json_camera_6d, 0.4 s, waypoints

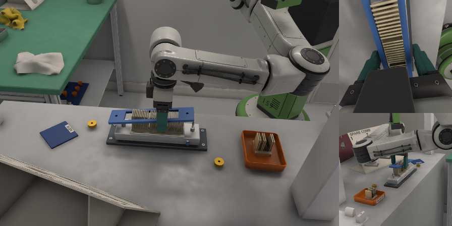R -19 13 790, -5 76 65, 5 -65 76, 70. Base. Camera 608, 4 -76 -65
{"arm": {"position": [-0.019, 0.013, 0.790], "rotation": [-0.998, -0.069, 0.012, 0.054, -0.647, 0.761], "gripper": 0.070}, "base": [0.000, 0.000, 0.000]}

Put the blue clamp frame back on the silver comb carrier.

{"arm": {"position": [-0.038, 0.001, 0.782], "rotation": [-0.994, 0.036, 0.100, 0.053, -0.645, 0.762], "gripper": 0.070}, "base": [0.000, 0.000, 0.000]}
